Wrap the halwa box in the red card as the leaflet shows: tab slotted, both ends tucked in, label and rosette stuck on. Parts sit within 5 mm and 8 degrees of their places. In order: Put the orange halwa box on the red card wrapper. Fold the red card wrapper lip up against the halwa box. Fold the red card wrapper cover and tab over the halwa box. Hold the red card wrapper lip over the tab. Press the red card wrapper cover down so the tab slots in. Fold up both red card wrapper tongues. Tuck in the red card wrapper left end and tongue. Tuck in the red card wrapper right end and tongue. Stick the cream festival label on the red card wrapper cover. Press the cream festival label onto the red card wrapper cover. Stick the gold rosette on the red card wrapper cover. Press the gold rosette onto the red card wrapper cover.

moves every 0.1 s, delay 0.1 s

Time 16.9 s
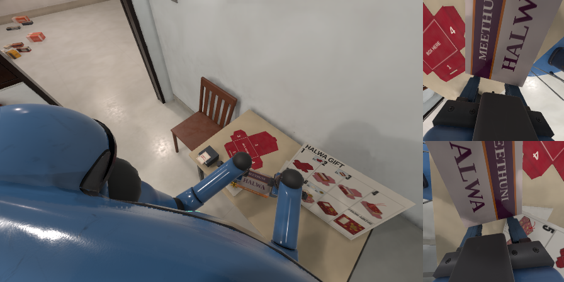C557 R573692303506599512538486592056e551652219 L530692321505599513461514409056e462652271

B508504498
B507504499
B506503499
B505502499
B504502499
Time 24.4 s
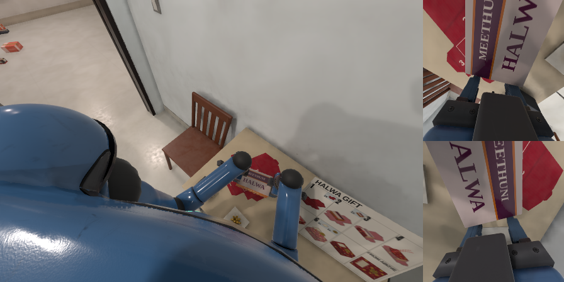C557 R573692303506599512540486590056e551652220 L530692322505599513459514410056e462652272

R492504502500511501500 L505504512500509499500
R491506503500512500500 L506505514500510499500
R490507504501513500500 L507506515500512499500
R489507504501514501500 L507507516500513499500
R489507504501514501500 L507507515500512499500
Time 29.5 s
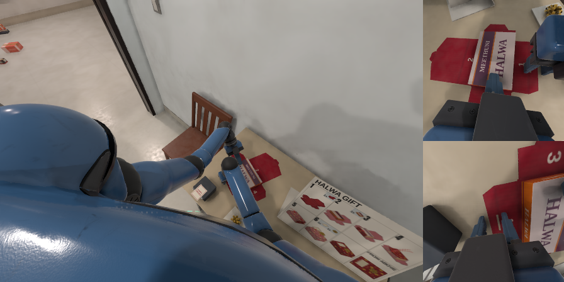C557 R521715321504600502592496539037e544649245 L540703343541572444410521462000e478638310

R506501502
hold
hold
R502499501
R502498501
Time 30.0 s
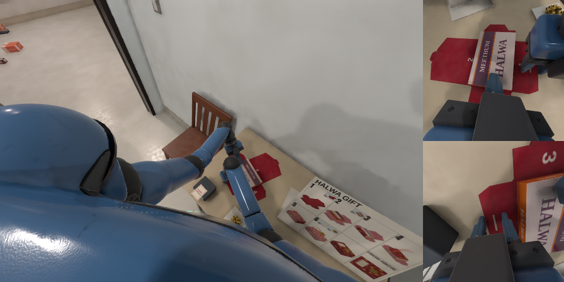C557 R523715322504600502592496539037e544649245 L540703343541572444410522462000e478638310

R502496501
R501494501501500499500
R499496500501500498500
R496501499
R497505500
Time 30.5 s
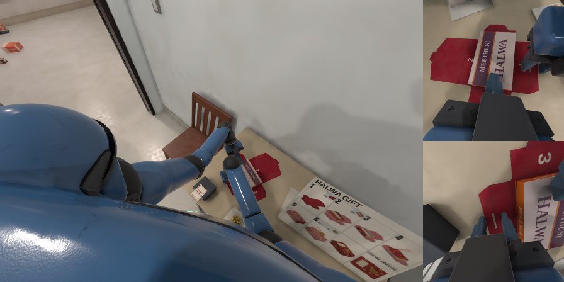C557 R522713322505600503592494539036e544649245 L540703343541572444410521462000e478638310

R499506501
R502504502
R505501503
hold
R502499501
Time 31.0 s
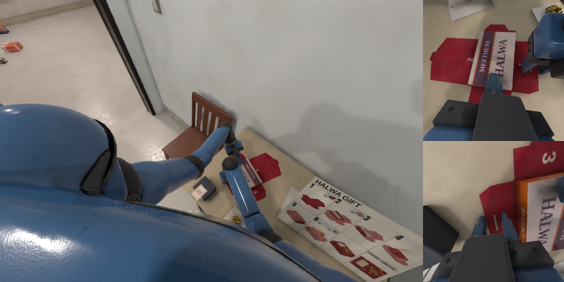C557 R523715322505600502592494539036e544649245 L540703343541572444410521462000e478638310

R502496501
R502494501
R502491502500500499500
R503489502
R505486503
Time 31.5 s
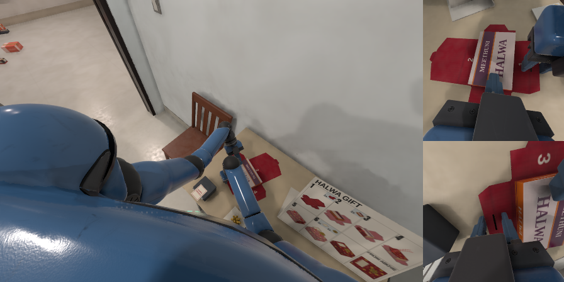C557 R523713322506600502592494539036e544649245 L540703343541572444410522462000e478638310

R507485503500500499500
R509485504501500498500
R511485506
R514486507
R516488508500500499500
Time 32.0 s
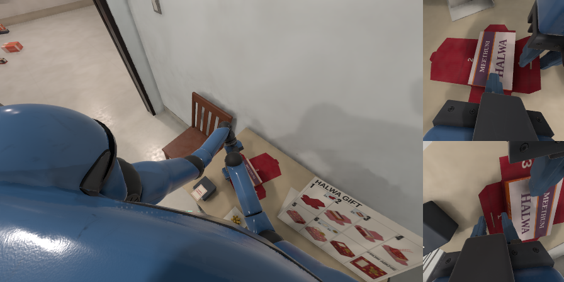C557 R526705323507600503592492539036e545649245 L540703343541572444410522462000e478638310

R518491508501500498500
R519493509
R520497509
R520499509500501499500
R516501507
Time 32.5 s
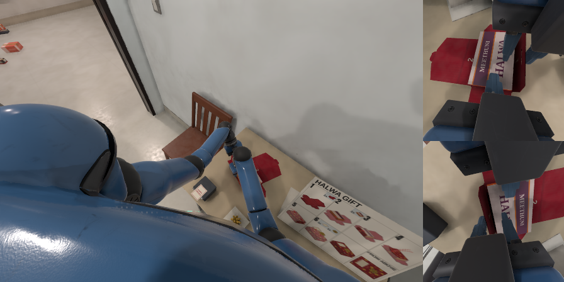C557 R536700327509600504592490539036e546649247 L540703343541572444410521462000e478638310

R512502506
R509504505
R507505504
R506506503
R504507503
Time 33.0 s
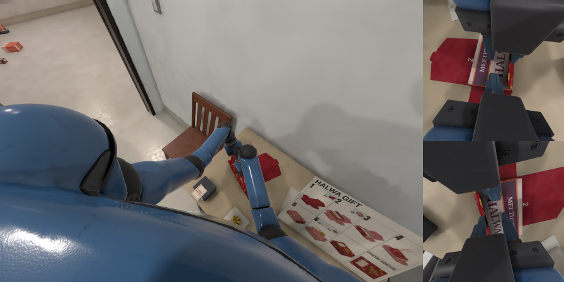C557 R542701330509599504592490538036e548648249 L540703343541572444410522462000e478638310

R501507502
R499508500
R497508499
R496507499
R496505499499499501500
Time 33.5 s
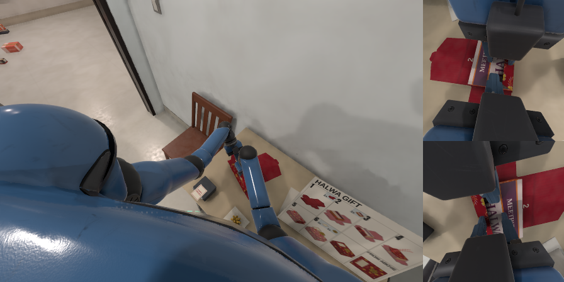C557 R542703330510599504592489538036e548648249 L540703343541572444410521462000e478638310

R496504499
R497504499499500501500
R497503499
R495498498500500501500
R495491498500500501500
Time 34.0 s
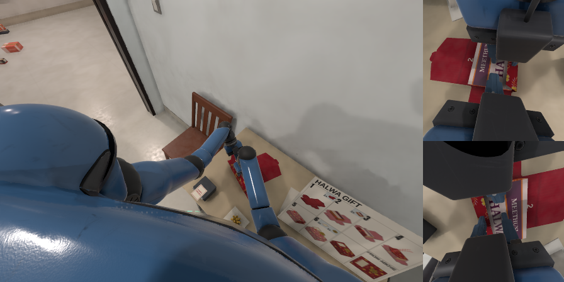C557 R541704330508600503592491539036e547648249 L540703343541572444410521462000e478638310

R503483502499500501500
R513479506
R524487506
R532497505
R539503509499500501500
